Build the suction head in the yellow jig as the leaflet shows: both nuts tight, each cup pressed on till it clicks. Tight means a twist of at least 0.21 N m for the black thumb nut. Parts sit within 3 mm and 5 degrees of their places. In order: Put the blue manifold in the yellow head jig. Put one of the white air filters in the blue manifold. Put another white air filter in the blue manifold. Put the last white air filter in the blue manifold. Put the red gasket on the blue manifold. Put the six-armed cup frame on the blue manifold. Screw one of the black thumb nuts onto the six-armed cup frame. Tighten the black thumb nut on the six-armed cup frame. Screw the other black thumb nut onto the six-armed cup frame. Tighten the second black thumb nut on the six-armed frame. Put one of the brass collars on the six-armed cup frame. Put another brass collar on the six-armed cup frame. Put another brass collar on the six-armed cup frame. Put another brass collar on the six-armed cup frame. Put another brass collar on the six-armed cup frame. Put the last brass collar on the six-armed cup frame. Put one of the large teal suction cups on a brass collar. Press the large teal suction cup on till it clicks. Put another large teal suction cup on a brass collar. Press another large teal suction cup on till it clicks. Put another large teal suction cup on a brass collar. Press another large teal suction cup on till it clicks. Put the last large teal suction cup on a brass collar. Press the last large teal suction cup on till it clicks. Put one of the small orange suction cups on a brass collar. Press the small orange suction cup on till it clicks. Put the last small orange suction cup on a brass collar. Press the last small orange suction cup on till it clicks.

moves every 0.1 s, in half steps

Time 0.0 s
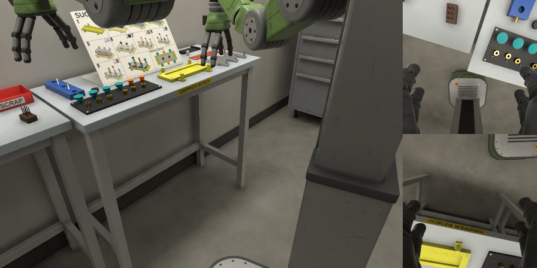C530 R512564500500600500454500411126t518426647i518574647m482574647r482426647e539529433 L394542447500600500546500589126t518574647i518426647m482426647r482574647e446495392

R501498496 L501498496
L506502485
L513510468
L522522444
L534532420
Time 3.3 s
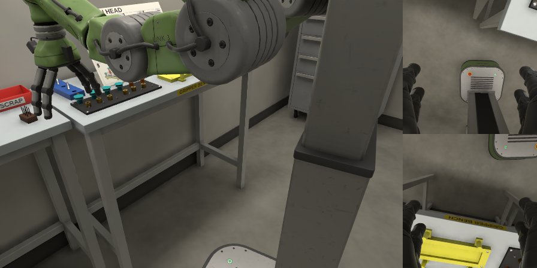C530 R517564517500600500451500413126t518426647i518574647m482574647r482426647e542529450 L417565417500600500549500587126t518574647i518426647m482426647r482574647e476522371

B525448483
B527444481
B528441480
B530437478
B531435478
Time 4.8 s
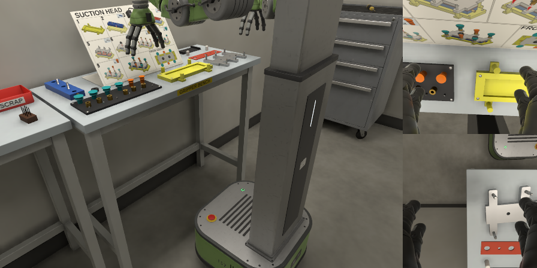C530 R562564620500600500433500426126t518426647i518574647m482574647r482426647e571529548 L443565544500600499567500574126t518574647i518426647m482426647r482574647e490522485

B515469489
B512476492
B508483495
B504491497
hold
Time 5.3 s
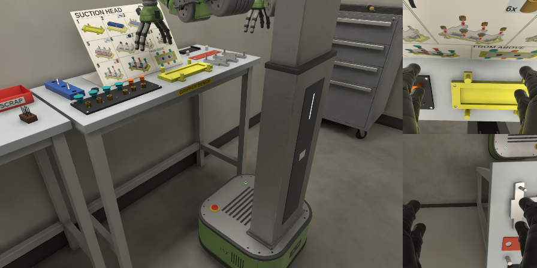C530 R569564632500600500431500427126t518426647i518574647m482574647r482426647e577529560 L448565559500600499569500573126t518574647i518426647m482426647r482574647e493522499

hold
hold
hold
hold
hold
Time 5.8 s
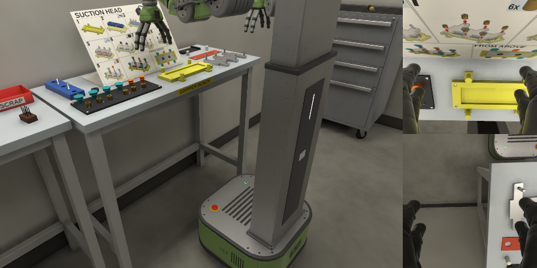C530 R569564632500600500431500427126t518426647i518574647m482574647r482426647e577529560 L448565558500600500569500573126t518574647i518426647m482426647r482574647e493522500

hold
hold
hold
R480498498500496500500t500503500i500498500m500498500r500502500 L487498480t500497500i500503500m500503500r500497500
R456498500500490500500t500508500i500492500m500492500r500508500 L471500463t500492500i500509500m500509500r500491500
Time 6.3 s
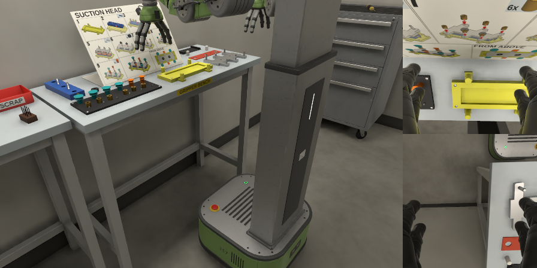C530 R568564632500600500432500427126t518427647i518573647m482573647r482427647e576529561 L447565557500600500569500573126t518573647i518427647m482427647r482573647e493522499

R428498504502480501500t500512500i500488500m500488500r500512500e488496513 L451500440t500488500i500512500m500512500r500488500
R405500504502472501500t500510500i500489500m500489500r500511500e481496522 L433500422t500489500i500511500m500511500r500489500
R386500505500462500500t500508500i500489500m500489500r500511500e473496530 L421500406t500492500i500511500m500511500r500489500e482504476
R376498504500454500500t500506500i500489500m500489500r500511500e465494536 L414500400t500494500i500511500m500511500r500489500e475506478
R370496502501450502500t500505500i500489500m500489500r500511500e458488538 L411498397t500495500i500511500m500511500r500489500
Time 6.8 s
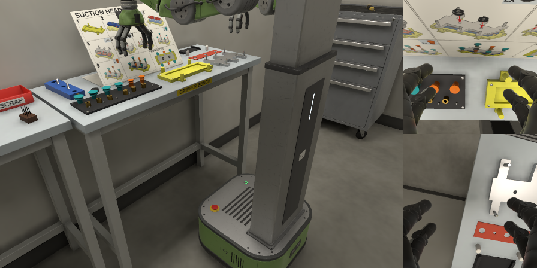C530 R543564633501600500455500411098t518442647i518556647m482556647r482444647e570527567 L430565537500600501569499573098t518558647i518444647m482444647r482556647e489523493

R369496500501448502500t500505500i500489500m500489500r500511500e453486534 L412498395t500494500i500510500m500510500r500490500e482494491
R372498490501450502500t500507500i500489500m500489500r500511500 L414498396t500493500i500504500m500504500r500496500
R378500481501454502500t500508500i500489500m500489500r500511500 L415498396t500492500i500503500m500503500r500497500
R395510476501462502500t500509500i500489500m500489500r500511500 L418498401t500499500i500506500m500506500r500494500
R417522478501470502500t500509500i500488500m500488500r500512500 L427500412499498502500t500488500i500525497m500525497r500475497
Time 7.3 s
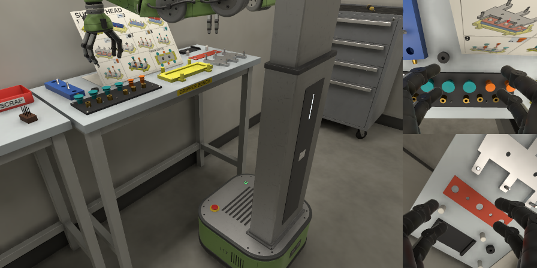C530 R510565631501600500495500400071t518452647i518540647m482540647r482460647e557525574 L407565511501600500569499573079t518549647i518454647m482454647r482546647e478520488

R449534483499478504500t500509500i500488500m500488500r500512500 L441498431499484502500t500499500i500501500m500501500r500499500
R478536491499486504500t500508500i500488500m500488500r500512500 L455496447499464502500t500498500i500494500m500494500r500506500
R496524499501494502500t500511500i500489500m500489500r500511500 L460496459498436501500
Rt500512499i500494499m500494499r500506499 L461496464498414501500r500506500
Rt500513499i500495499m500495499r500505499 L457498469499402502500
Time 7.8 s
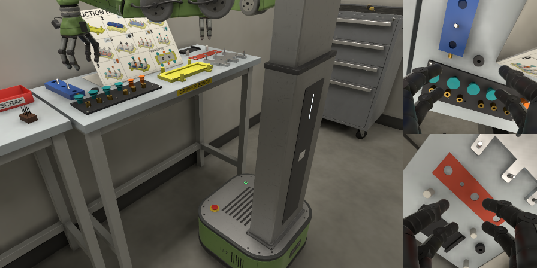C530 R503572628500600500507500400040t518468647i518524647m482524647r482476647e554529574 L394565496501600500533499595075t518546647i518455647m482455647r482545647e468519485

R502498499t500503499i500494498m500494498r500506498 L455498477499398502500
Rt500512496i500478492m500478492r500522492 L454498485499398502500
Rt500503500i500500501m500500501r500500501 L456498495499398502500
Ri500505502m500505502r500495502 L458498507499396502500
Rt500499502 L460496516498396501500
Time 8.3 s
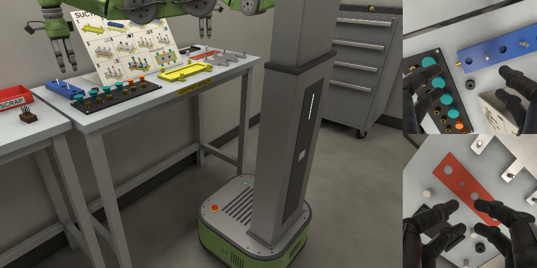C530 R503571628500600500507500400022t518478646i518516645m482516645r482484645e554529574 L381565493501600500443500582076t518546647i518454647m482454647r482546647e456520484

Re500486500 L464498525498396501500
L468500530499396502500
L470506531499396502500e470492518
L470514531499396502500e474488517
L475526528499396502500
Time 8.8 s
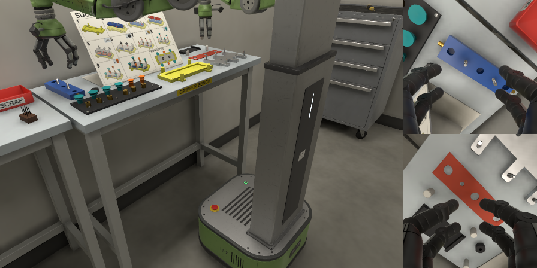C530 R503571628500600500507500400027t518478646i518521646m482521646r482479646e555527574 L372567500501600500400501503076t518546647i518454647m482454647r482546647e446518488

L480536525499398502500
L485540516499404504500
L491544510501414502500
L498540506501434502500
L501530502501456502500
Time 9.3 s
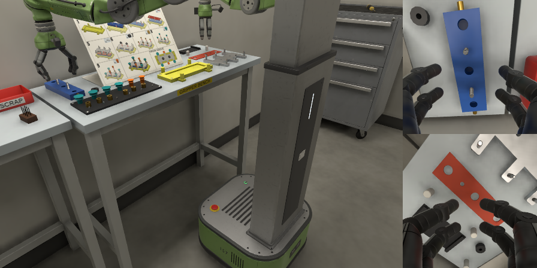C530 R503571628500600500507500400027t518478646i518521646m482521646r482479646e555527574 L367577505501600500425501433076t518546647i518454647m482454647r482546647e443521490

L504514501499478502500
hold
hold
hold
hold
R504498499
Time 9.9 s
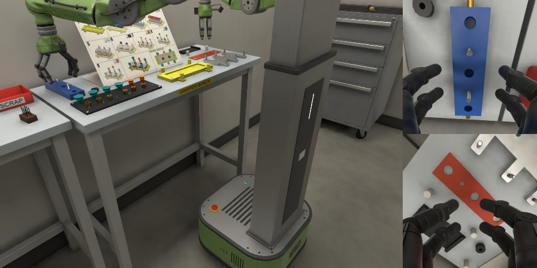C530 R503571628500600500507500400027t518478646i518521646m482521646r482479646e555527574 L367580505500600500436500424076t518546647i518454647m482454647r482546647e443522491

L504496501
hold
R504500501
L504498501500498500500
hold
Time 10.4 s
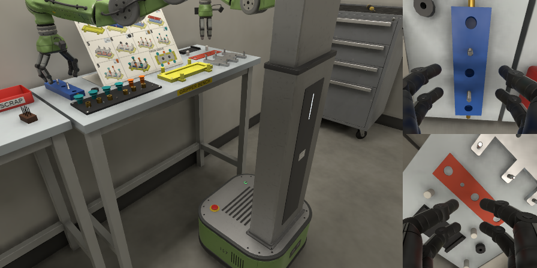C530 R503571628500600500507500400027t518478646i518521646m482521646r482479646e555528574 L368580505500600500436500423076t518546647i518454647m482454647r482546647e443522491

L504502501
L502512501502500501500
L502522501
L502528501
L502528501
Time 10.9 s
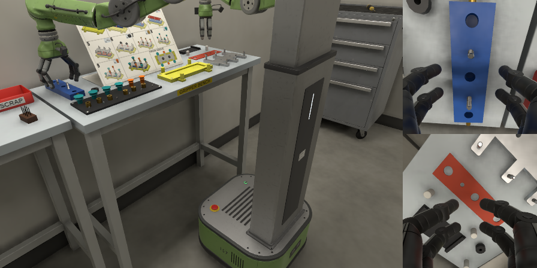C530 R503571628500600500507500400027t518478646i518521646m482521646r482479646e555527574 L367585505500600500436500423076t518546647i518454647m482454647r482546647e443522491

L501526502
L504522501
L504516499
L504508499
L502502499
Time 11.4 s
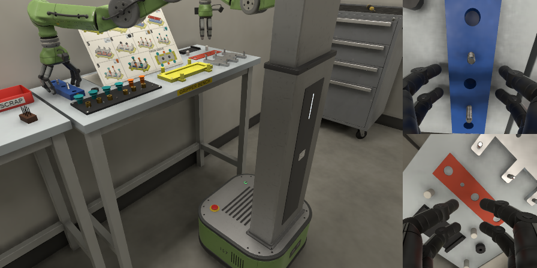C530 R503571628500600500507500400027t518478646i518521646m482521646r482479646e555527574 L367590505500600500436500423076t518546647i518454647m482454647r482546647e443523491

hold
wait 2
Lt500495500i500506500m500506500r500495500
Lt500490500i500511500m500511500r500489500
Lt500489500i500512500m500512500r500488500
Lt500489500i500512500m500512500r500488500
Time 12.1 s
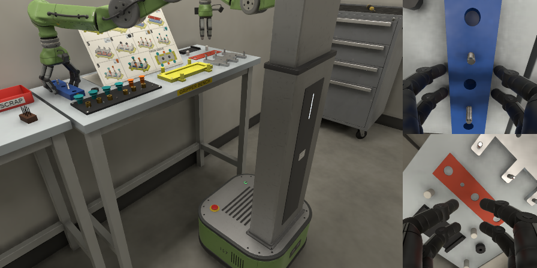C530 R503571628500600500507500400027t518478646i518521646m482521646r482479646e555527574 L367590505500600500436500423059t518537647i518463647m482463647r482537647e443523491

Lt500491498i500513498m500513498r500487498
Lt500478494i500531491m500531491r500469491
Lt500466487i500546479m500546479r500454479
Li500545480m500545480
Lt500470490i500541483m500542483r500459483
Lt500473491i500538485m500539485r500462485
Lt500475492i500536487m500537487r500464487
Lt500476492i500535487m500535487r500465487
Li500534488m500534488r500466488
Lt500477493
Lr500467488
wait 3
L504486499
L506470500
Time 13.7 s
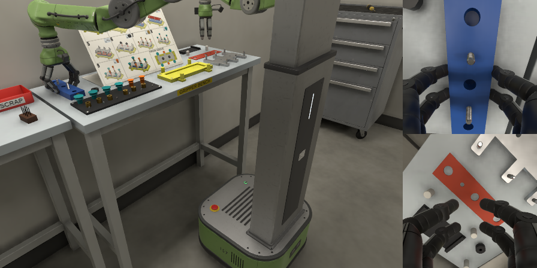C530 R503571628500600500507500400027t518478646i518521646m482521646r482479646e555528574 L367590505501600500436501423050t518533646i518467646m482467646r482533646e443523491

R504498499 L517452490499494502500
L540442478499484502500
L570436472500470500500
L597434476500456500500
L615438492501442498500
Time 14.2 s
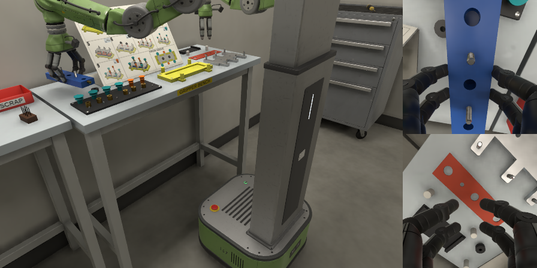C530 R503571628500600500507500400027t518478646i518521646m482521646r482479646e555527574 L380577501499600500453500412050t518533646i518467646m482467646r482533646e456532488

L622448517501432498500
L619456541499426498500
L618464559499424496500
L615470571501424496500
L613476576501426496500
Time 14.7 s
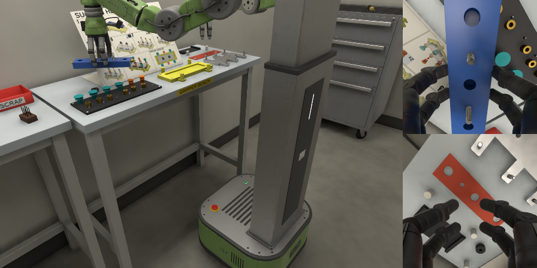C530 R503571628500600500507500400027t518478646i518521646m482521646r482479646e555527574 L408567509498600500509500400050t518533646i518467646m482467646r482533646e480533488

L611484578501430496500
Re499502502 L610492580501436498500e566478502
Re499504502 L611506578501446498500e561488497
L612522574501460498500e555500491
Re499504502 L612540568501474496500e550510485
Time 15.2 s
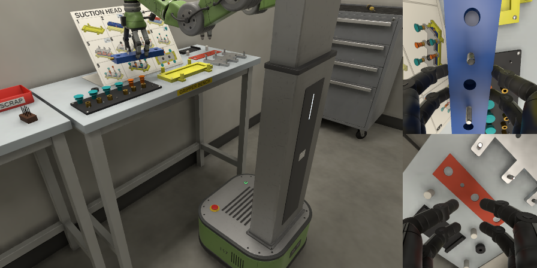C530 R503571628500600500507500400027t518478646i518521646m482521646r482479646e555528574 L436566530499600500561500421050t518533646i518467646m482467646r482533646e497530488

Re499496502 L611546561501488498500e545520482
L615546556502494499500e537526481
L617540555502494499500
L614534554502492499500
L604528551501490498500
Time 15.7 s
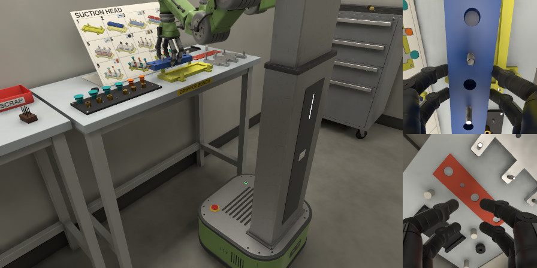C530 R503571629500600500507500400027t518478646i518521646m482521646r482479646e555528574 L468579547499600500570500428050t518533646i518467646m482467646r482533646e506537484

L584526541501492498500
L558524529502494499500
L531518515502496499500
L513506504
L504498499
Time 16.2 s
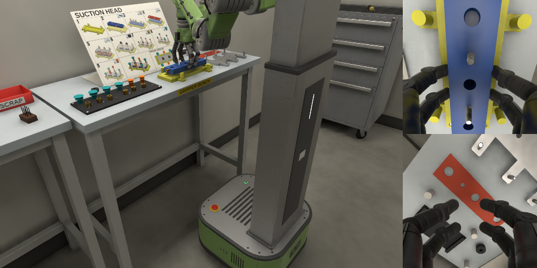C530 R503571629500600500507500400027t518478646i518521646m482521646r482479646e555528574 L481585554499600499573500432050t518533646i518467646m482467646r482533646e507542484

hold
hold
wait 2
L499498498
hold
hold
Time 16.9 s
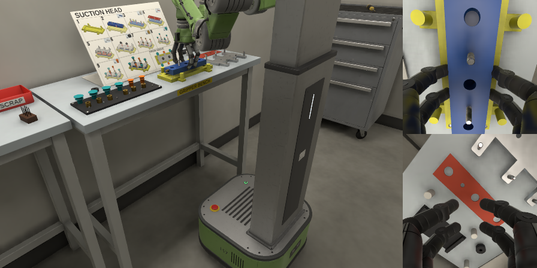C530 R503571629500600500507500400027t518478646i518521646m482521646r482479646e555528574 L481585554500600500573500432050t518533646i518467646m482467646r482533646e507542484

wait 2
L501498498
L499502498
L498504499
L500506500
L502506499
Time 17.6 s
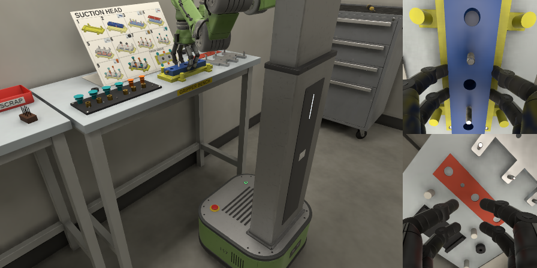C530 R503571629500600500507500400027t518478646i518521646m482521646r482479646e555528574 L480587554500600500573500432050t518533646i518467646m482467646r482533646e507543484

L502506499
L501506498
L501504498
hold
hold
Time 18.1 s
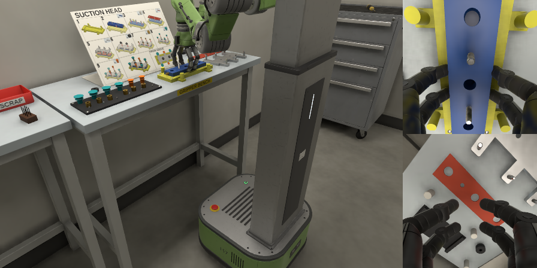C530 R503571629500600500507500400027t518478646i518521646m482521646r482479646e555528574 L480588554500600500573500432050t518533646i518467646m482467646r482533646e508543484

R484498499 L501502498t500482495i500526492m500526492r500474492
R461498499 Lt500494499i500509499m500509499r500491499
R434498500 Lt500501500i500499500m500499500r500501500
R415500500 Lt500501500i500499500m500499500r500501500
R396498501499500502500 Lt500501500i500498500m500498500r500501500
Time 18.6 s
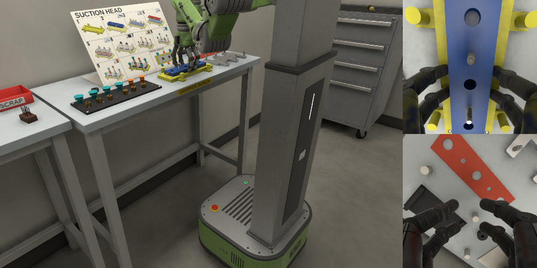C530 R491572629501600500507500400027t518478646i518521646m482521646r482479646e546526578 L480588554499600500573500432054t518535647i518466646m482465647r482535646e507543484

R383498502 L501500498t500502500i500498500m500498500r500502500
R381502501 L501482496t500505500i500494500m500494500r500506500
R387508501 L501458496t500508500i500491500m500493500r500508500
R402520499 L495438494t500505500i500494500r500506500
R423530499 L487428488m500497500r500503500
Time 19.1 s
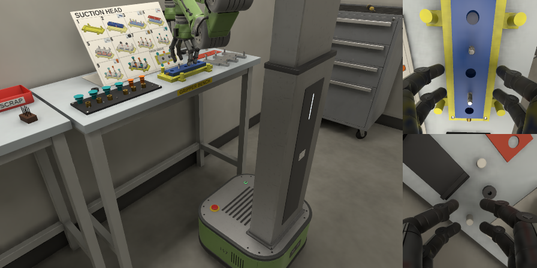C530 R460575629501600499507499400027t518478646i518521646m482521646r482479646e525518586 L479579554500600500573501432069t518542647i518458646m482458646r482542646e507540485

R452534499e473494507 L465434477m500499500e496448501
R477532500e489506503 L444448465e494450498
R492522500e498510501 L422464452e492462498
L406476444
L394486436
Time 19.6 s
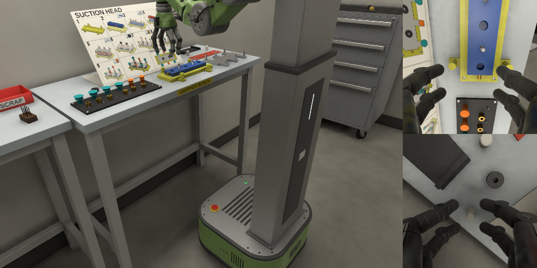C530 R455581630500600500507500400027t518478646i518521646m482521646r482479646e519517588 L461568542500600500573500432069t518542647i518458646m482458646r482542646e506530484

R502498499 L386492432500502500500
L385496431499508502500
L385498431499514502500
L385498431498520501500
L383498431499522504500
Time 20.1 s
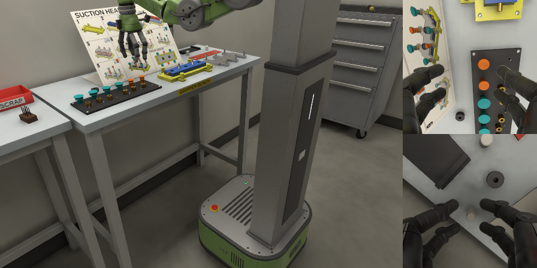C530 R454581630499600500507500400027t518478646i518521646m482521646r482479646e520518587 L433568526502600501567499426069t518542647i518458646m482458646r482542646e496526487

L385498431499524504500
L387500430499526504500
L391498431499526504500
L399500433499524502500
Re498498501 L417506443499518502500e437482494
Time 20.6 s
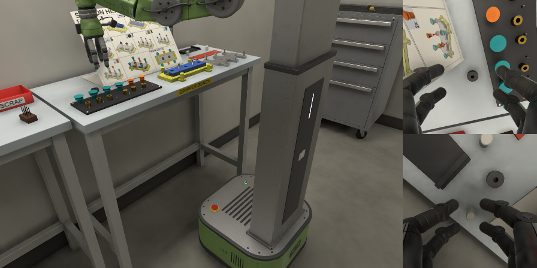C530 R454581629499600500507500400027t518478646i518521646m482521646r482479646e520518587 L402568507502600500547500412069t518542647i518458646m482458646r482542646e476522488

L438518455499514504500
L459544469499514504500
L474564482499512504500
L488566490499510502500
L497552497501506502500
